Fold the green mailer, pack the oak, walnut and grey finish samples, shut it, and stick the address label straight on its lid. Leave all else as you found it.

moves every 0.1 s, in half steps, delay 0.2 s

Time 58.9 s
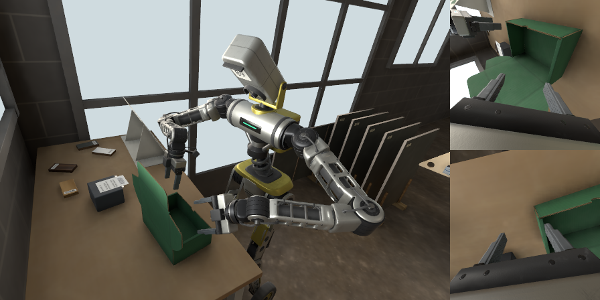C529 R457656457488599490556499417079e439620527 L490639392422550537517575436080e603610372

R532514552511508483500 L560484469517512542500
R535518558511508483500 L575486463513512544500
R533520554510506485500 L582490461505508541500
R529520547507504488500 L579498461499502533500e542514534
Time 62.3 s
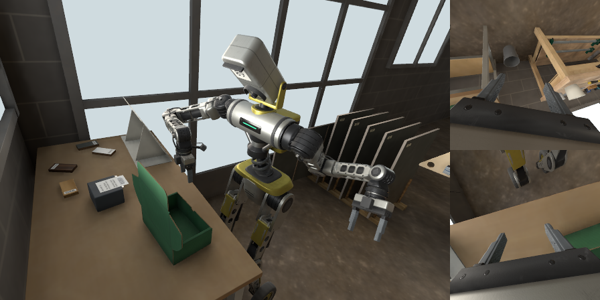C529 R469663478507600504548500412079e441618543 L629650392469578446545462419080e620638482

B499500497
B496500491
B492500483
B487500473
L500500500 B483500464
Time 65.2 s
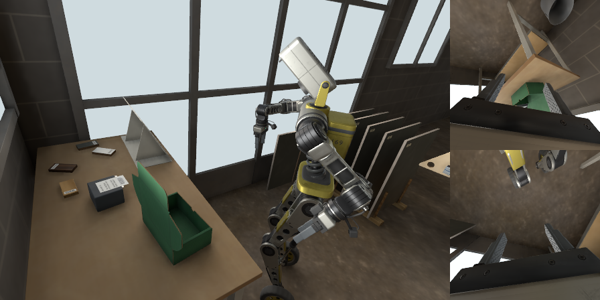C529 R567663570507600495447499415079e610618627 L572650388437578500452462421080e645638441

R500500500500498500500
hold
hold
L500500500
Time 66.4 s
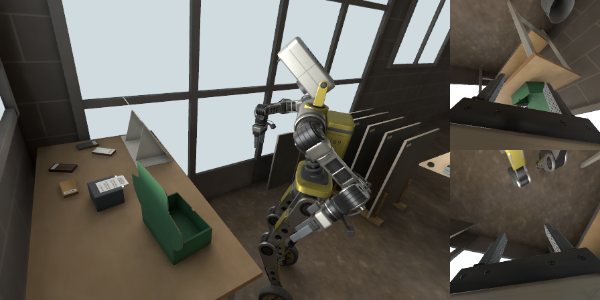C529 R565663571506600495447499415079e608618628 L568650390437578501452462421080e642638441

B544499484
B551499482
B556499480
L498500501 B561499478
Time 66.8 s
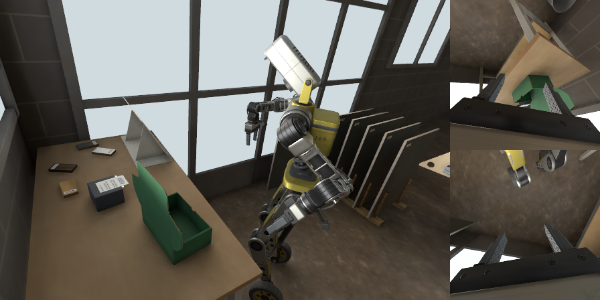C529 R553663579506600495444499417079e598618634 L549650398437578503449462423080e625638446

B564499476
L498500501 B567499475
B569498474
B571498474
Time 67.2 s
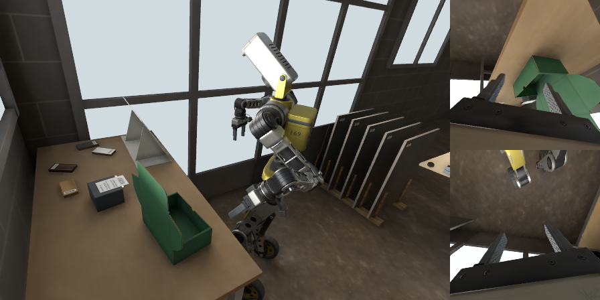C529 R534663593506600494438499421079e583618644 L518650412438578507444462427080e596638456

B571498474
B570498475
B569498475
B567499476
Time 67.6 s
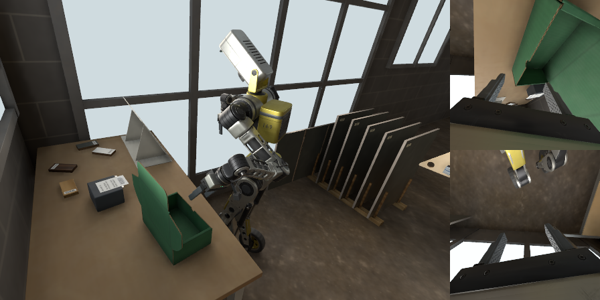C529 R512663611506600494432499426079e566618658 L482650432439578512438462431080e564638469

B563499477
B558499478
B553499480
B548499482
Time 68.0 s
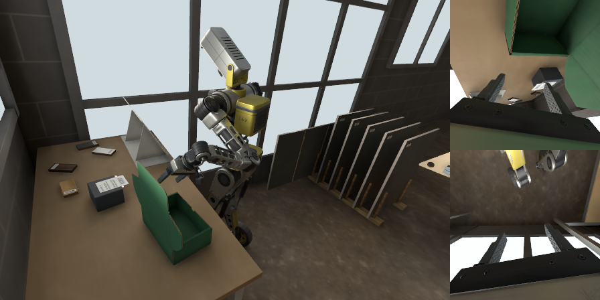C529 R493663630505600494427499432079e550618673 L450650453440578516433462436080e535638484

L502500499 B542499485
B535500487
B528500490
B520500493
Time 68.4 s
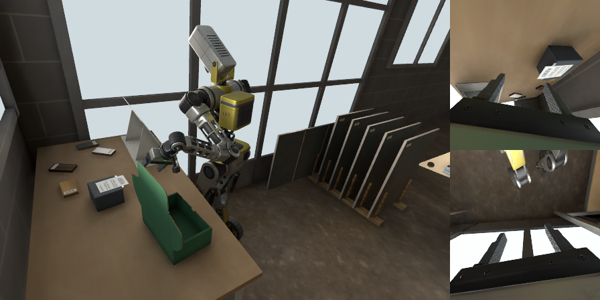C529 R481663644505600493423499436079e540618684 L428650471441578520430462440080e514638497

B512500496
hold
hold
hold
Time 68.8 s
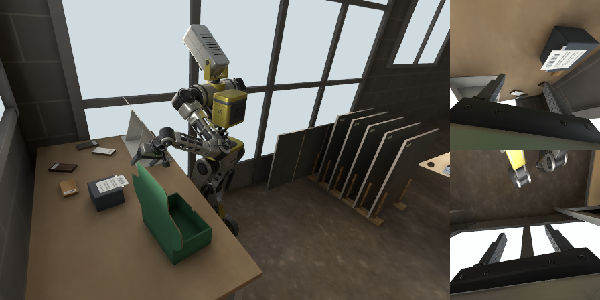C529 R475663651505600493422499438079e535618689 L418650478441578521428462442080e505638502

hold
hold
L460508505498498501500
L420518510497494505500
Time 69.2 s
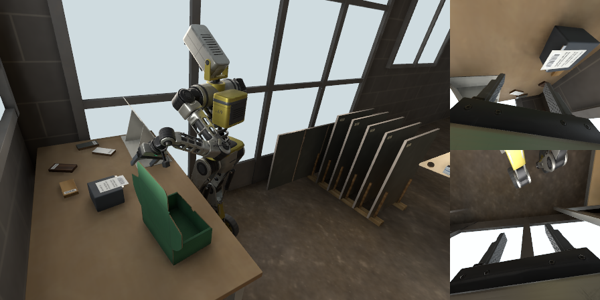C529 R475663651505600493422499438079e535618689 L418650478441578521428462441080e505638502

L394524514494490508500
L384526512491486508500
L380528510491484502500e407538474
L380530504496482495500
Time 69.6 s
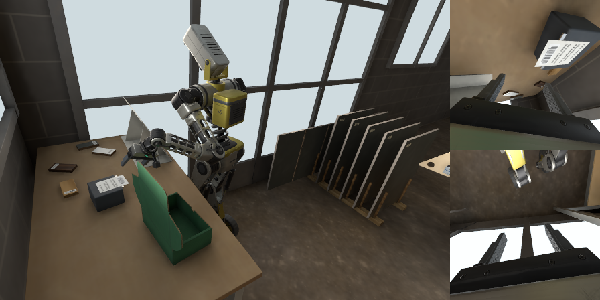C529 R475663651505600493422499438079e535618689 L404654480438577517432458440080e497643498

L381526496501484486500
L385522488503490476500
L387514478508496469500
L392504469513502466500
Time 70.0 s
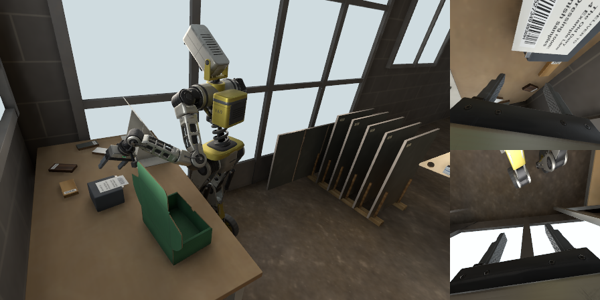C529 R475663651505600493422499438079e535618689 L378660480439579508438459433080e474648490

L405492462514506467500
L420486458514510473500
L431490459512512477500
L444506461510510478500
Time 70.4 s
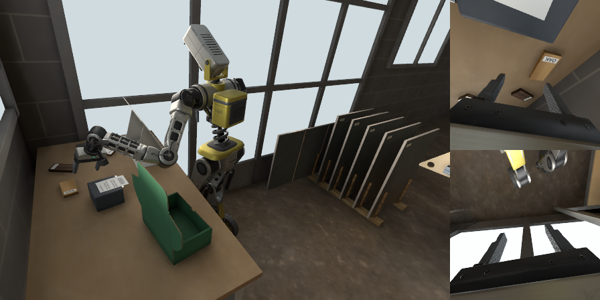C529 R475663651505600493422499438079e535618689 L355661474460590515430480431080e443637478

L457516465510510481500
L476512475507506489500
hold
hold
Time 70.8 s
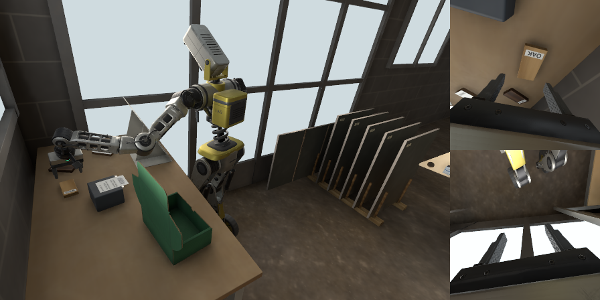C529 R475663651505600493422499438079e535618689 L342662466477594526423498436080e422621476

hold
hold
hold
L502500499
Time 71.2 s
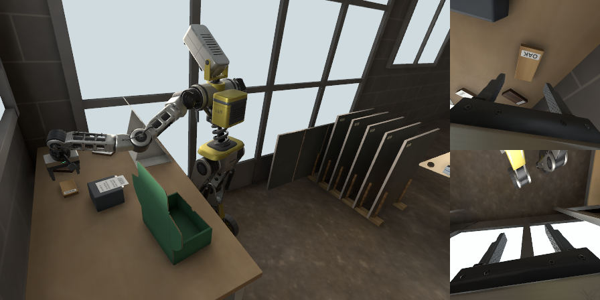C529 R475663651505600493422499438079e535618689 L342662464478594527422500437080e420619476

hold
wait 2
L499526498
L497554500
L497568500500502500500
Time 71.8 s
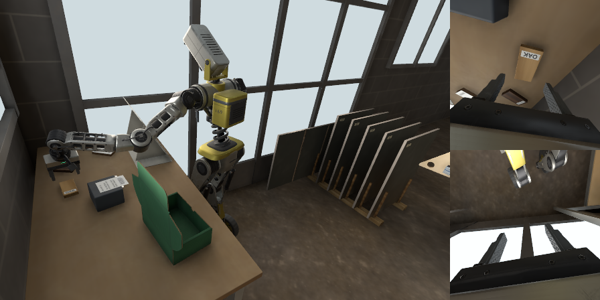C529 R475663651505600493422499438079e535618689 L342662464478594527422500437080e420619476

L497566500
L497554500
L497542500
L500522500
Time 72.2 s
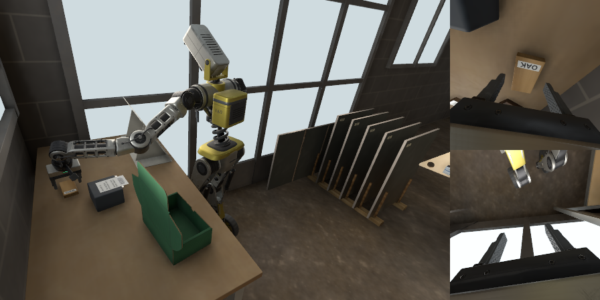C529 R475663651505600493422499438079e535618689 L341675464479594527422500438080e419622479

hold
L500500500
hold
L500500500500500500460
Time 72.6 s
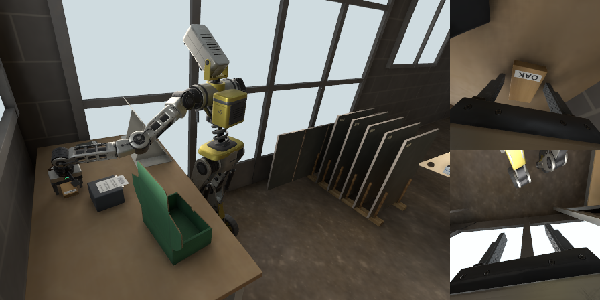C529 R475663651505600493422499438079e535618689 L341680464478594527422500438080e418624480

L500500500500500500460
L500500500500500500460
L500500500500500500490
L500494500500500500490
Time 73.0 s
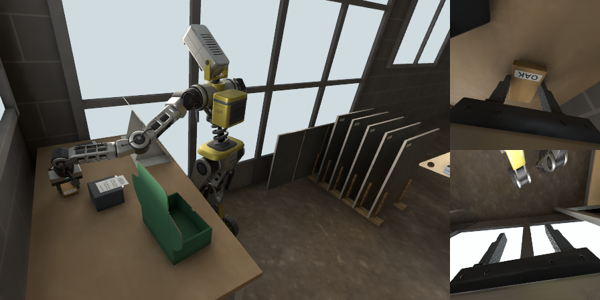C529 R475663651505600493422499438079e535618689 L341681464478594527422500438055e418624480

L500462500500500500490
L502426499500498500500
L512404495498494504500
L525398492496488508500
L548406491493482514500
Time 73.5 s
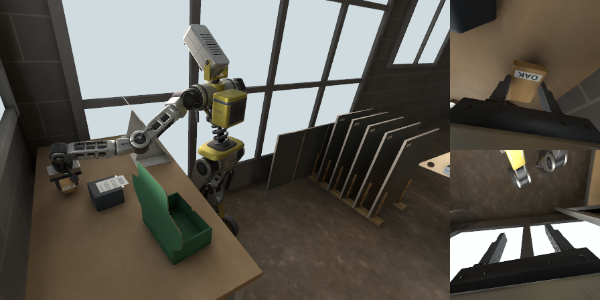C529 R475663651505600493422499438079e535618689 L341673464478594526422500437055e419622478

L568420490493476516500
L587438491494472518500
L598454495496470517500
L605468500498472513500e606540504
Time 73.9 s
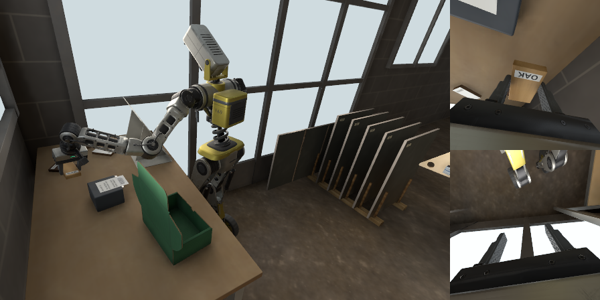C529 R475663651505600493422499438079e535618689 L351652462466592518432489428055e433627474

L608476503501476510500e607526506
L610482506504478507500e611514508
L611488508505480503500e604514517
L611490508506480500500e594514528
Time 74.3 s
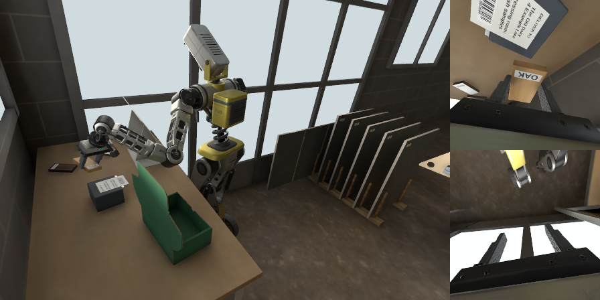C529 R475663651505600493422499438079e535618689 L373644462454588507450480416055e456636475

L612494505507480499500e601500530
L613496504510482497500e601494532
L614498498512482495500
L614500492510480494500
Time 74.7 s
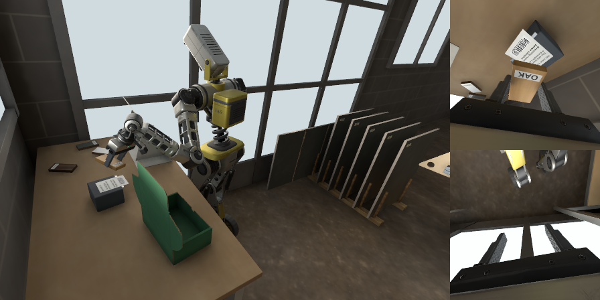C529 R475663651505600493422499438079e535618689 L397641463451587502464482408055e478638480

L613502485511478491500
L611504476511478491500e582472541
L611506466511476491500e578464539
L607506453509472489500
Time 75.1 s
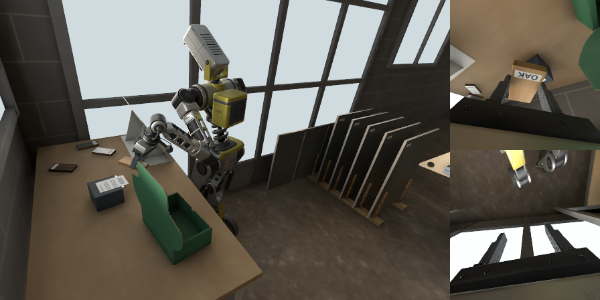C529 R475663651505600493422499438079e535618689 L422640462455589501478490403055e495637490

L598510443508468488500
L591514431507466489500
L583516422504464492500
L572518412502460493500
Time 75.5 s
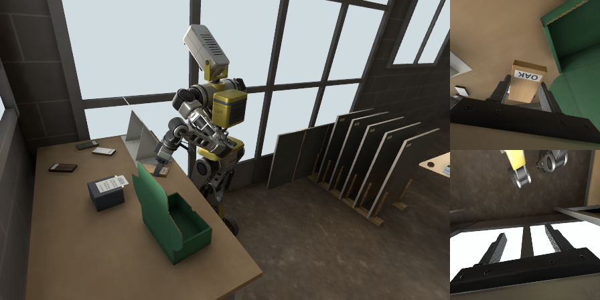C529 R475663651505600493422499438079e535618689 L445642453462592499498498400055e508630497

L563522404502456496500e494490484
L551530399500452497500e476506475
L542538401499450498500e471512475
L528544419497450500500
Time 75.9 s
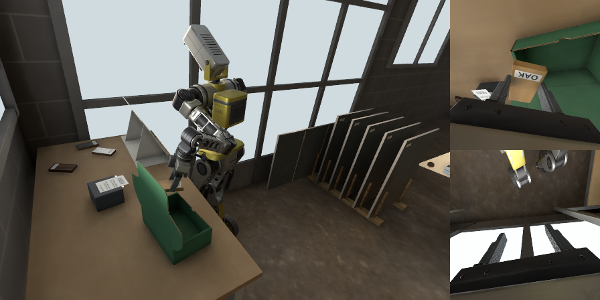C529 R475663651505600493422499438079e535618689 L461646434467594491527501404055e510626496

L516544439497454500500
L506530466498470501500
hold
hold
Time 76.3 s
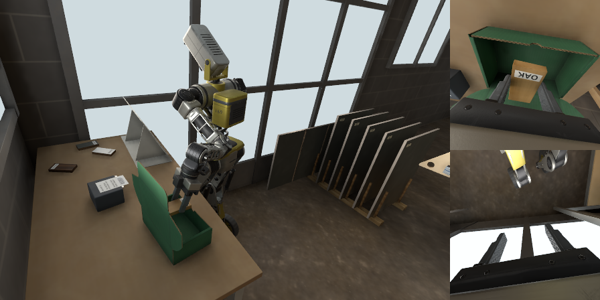C529 R475663651505600493422499438079e535618689 L469654417473594480560500420055e505628492

hold
hold
hold
hold
L497500500
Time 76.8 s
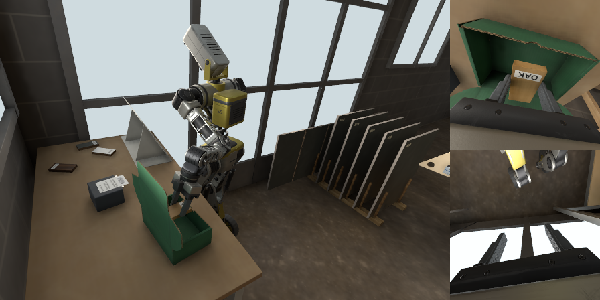C529 R475663651505600493422499438079e535618689 L469656415473594478563500423055e505629492

hold
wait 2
L500534500
L500568500
L500586500
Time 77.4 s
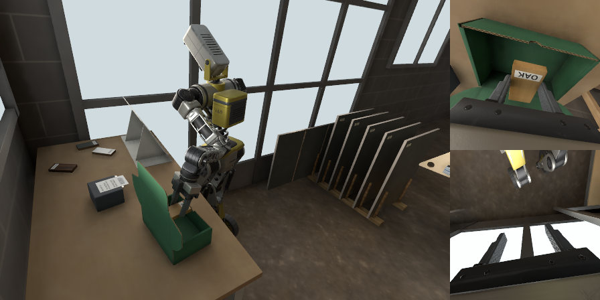C529 R475663651505600493422499438079e535618689 L469656415473594479563500423055e504629491

L500584500
L501568502
L501544502
L500526500
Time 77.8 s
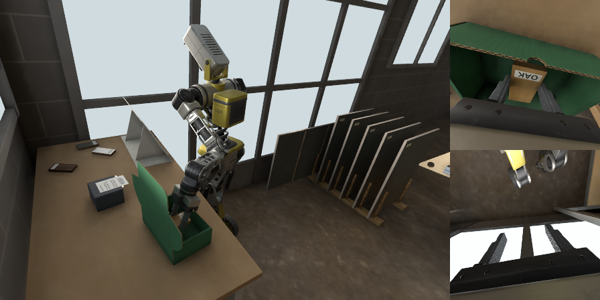C529 R475663651505600493422499438079e535618689 L469673415473594479563500423055e502635495

L500514500
hold
hold
L500500500
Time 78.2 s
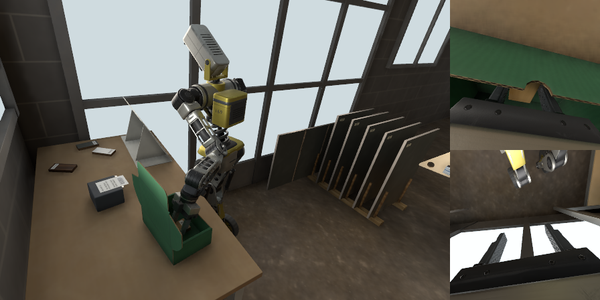C529 R475663651505600493422499438079e535618689 L469680415473594478563500423055e501638496

hold
L500500500500500500525
hold
hold
hold
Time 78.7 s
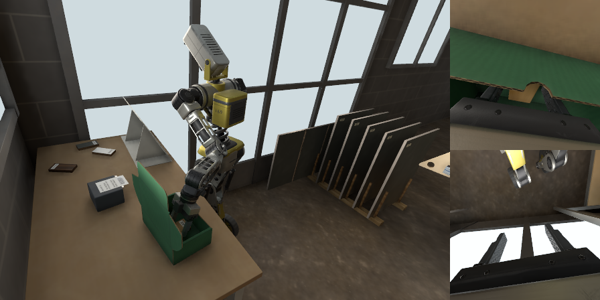C529 R475663651505600493422499438079e535618689 L469680415473594478563500423080e501638497

L500478500
L500440500e507484489
L495408504e511476485
L488396513e514472486
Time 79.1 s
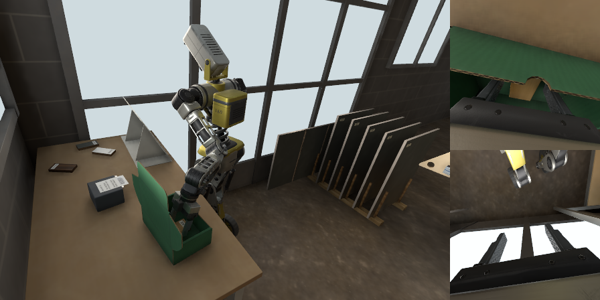C529 R475663651505600493422499438079e535618689 L469676415473594478563500423080e502637496

L470406533498500501500
L446428559498500504500
L429450576500502506500
L421464583500502506500
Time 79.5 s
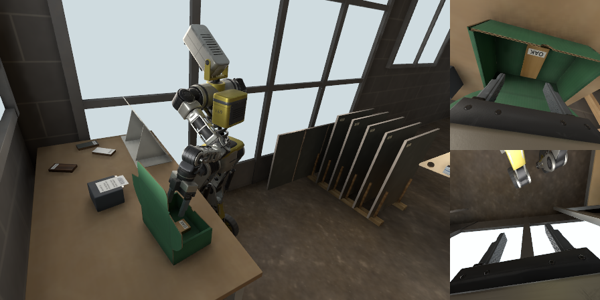C529 R475663651505600493422499438079e535618689 L464656420473594477564500423080e504632494

L418474586501504507500e485526510
L412478585501506507500e476528502
L408484583502506506500e469524495
L407490582504508507500e474512488
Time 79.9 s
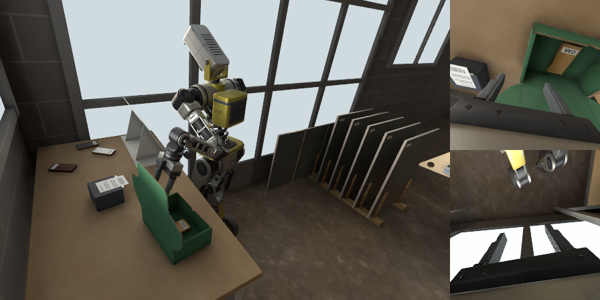C529 R475663651505600493422499438079e535618689 L447648438468592477562502421080e504636497

L404494579504510507500e479500478
L403498577505510506500e465504472
L400502574507510505500
L398506571508512506500
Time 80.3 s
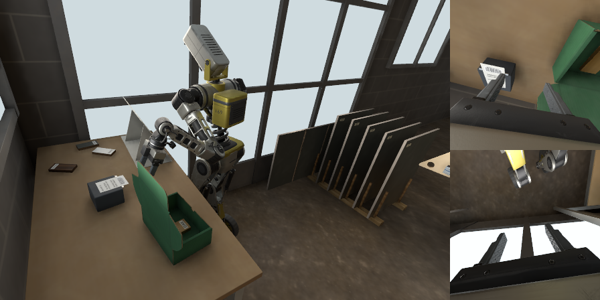C529 R475663651505600493422499438079e535618689 L426645455463591480557505418080e498639494

L397510567505514506500e435508466
L396512562504516505500e441490458
L395514558505516503500e433488458
L393518554505516503500
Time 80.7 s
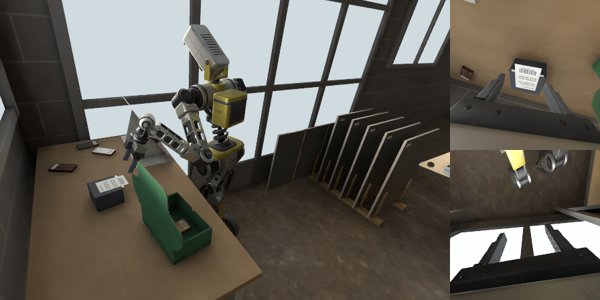C529 R475663651505600493422499438079e535618689 L404647470459590488549511414080e485641487

L389518552504516502500
L390518549501516502500
L389516545501518502500
L389516542500518500500
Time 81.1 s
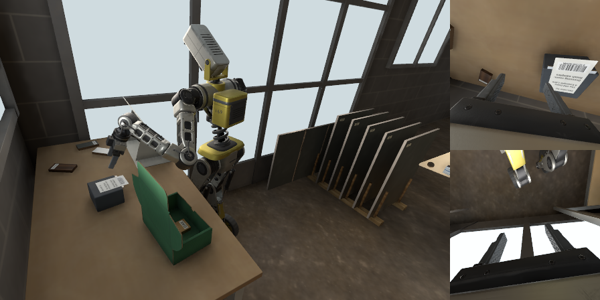C529 R475663651505600493422499438079e535618689 L380651482457590495539514409080e468639479

L389516539499516498500
L388514538497516497500
L386512536496516495500
L386512536493516495500
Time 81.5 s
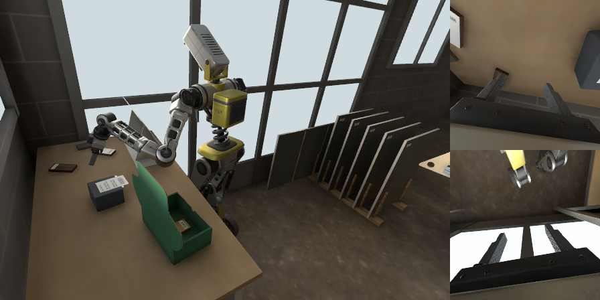C529 R475663651505600493422499438079e535618689 L356655491458591500527513405080e446636476

L395510534493516495500
L408508531493514495500
L420508529493512495500
L431512524492512496500
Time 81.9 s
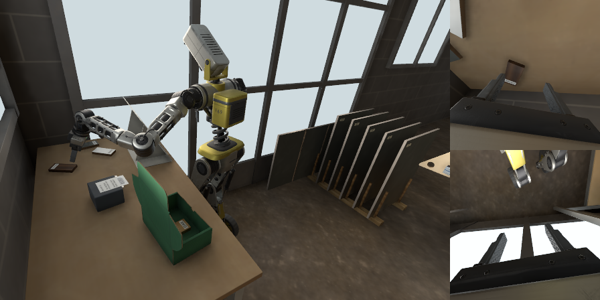C529 R475663651505600493422499438079e535618689 L333657498462593501516507402080e423625477

L443518517495512497500
L452524515495514497500
L465518511
hold
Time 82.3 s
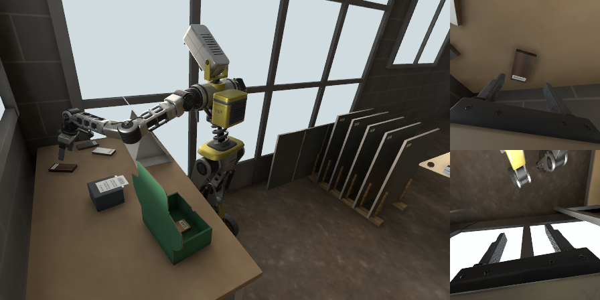C529 R475663651505600493422499438079e535618689 L319660502466594498508501400080e408613483

L498500501500502500500
hold
hold
L498528501
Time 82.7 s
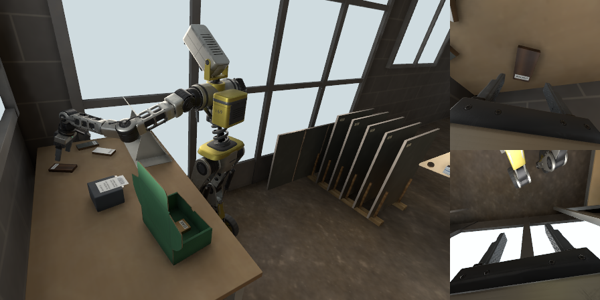C529 R475663651505600493422499438079e535618689 L316662503466594499504500400080e404614487

L498554504
L500568506
L498566504
L498556501
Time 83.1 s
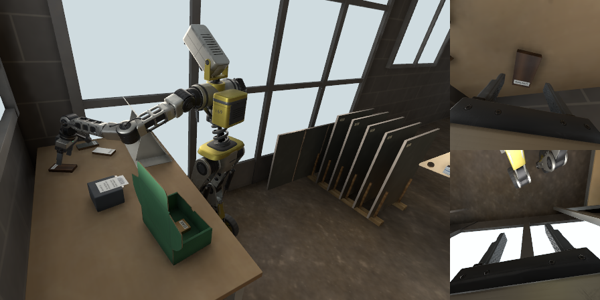C529 R475663651505600493422499438079e535618689 L315669504466594499504500400080e404616488

L498542501
L500524500
hold
hold
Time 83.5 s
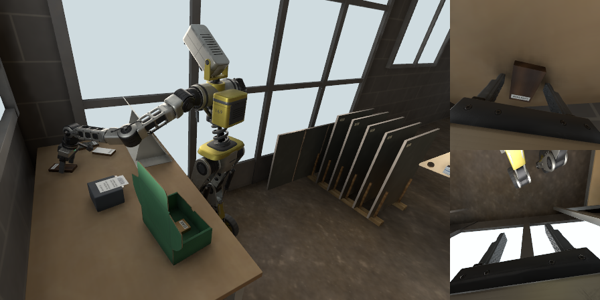C529 R475663651505600493422499438079e535618689 L315680504466594499504500400080e405622492

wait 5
L502500499
hold
hold
hold
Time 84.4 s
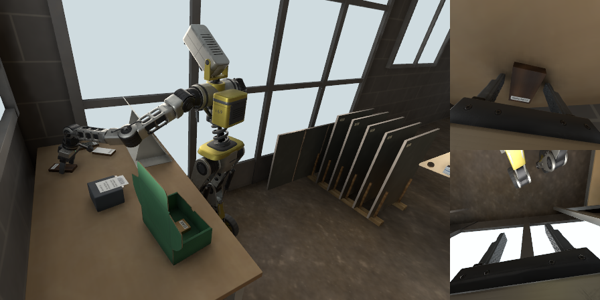C529 R475663651505600493422499438079e535618689 L315681504466594499504500400080e405622492

L500498500500500500460
L500498500500500500460
L500500500500500500460
L500500500500500500490
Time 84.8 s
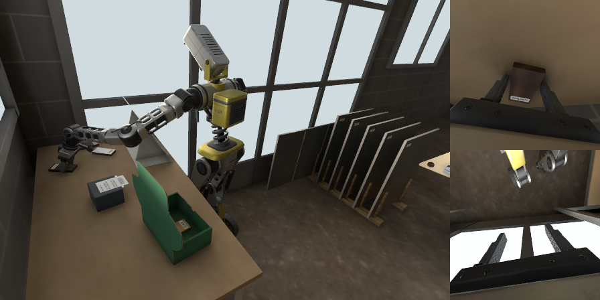C529 R475663651505600493422499438079e535618689 L316680504466594499504500400055e405622492

L502480499500500500490
L505442496501498502490
L514426486503496503500
L533442474503494503500e531484456
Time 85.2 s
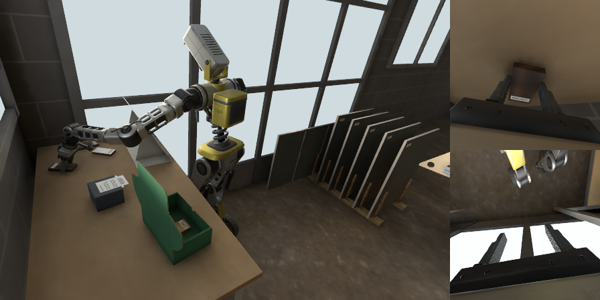C529 R475663651505600493422499438079e535618689 L316677504466594499504500400055e405621491

L542458467505492503500e549516461
L551464462505490503500e557528465
L566464457507488505500e568536466
L580466453508488504500
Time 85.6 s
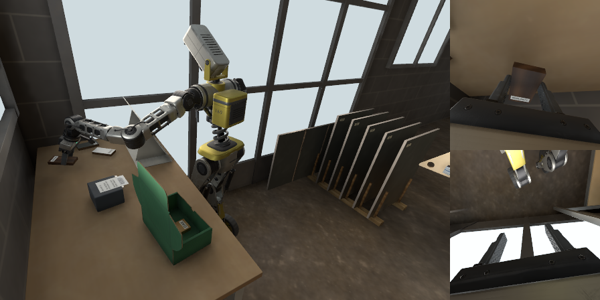C529 R475663651505600493422499438079e535618689 L323665498463593500509504401055e412618482

L595468451507488502500
L603470454506488500500e591536478
L610472459507488499500e592530482
L612476465509488498500e592530490
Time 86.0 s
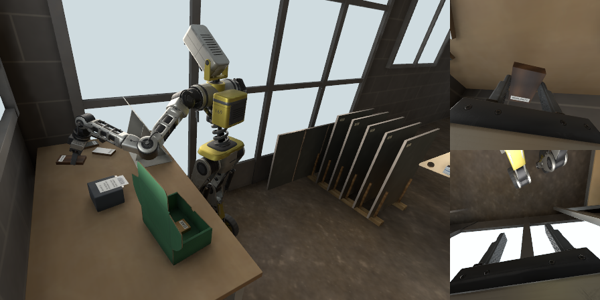C529 R475663651505600493422499438079e535618689 L341657489460592501518509402055e428627476

L615480468507488496500e591528499
L616482473506488495500
L618484476505490493500
L618486476506490492500
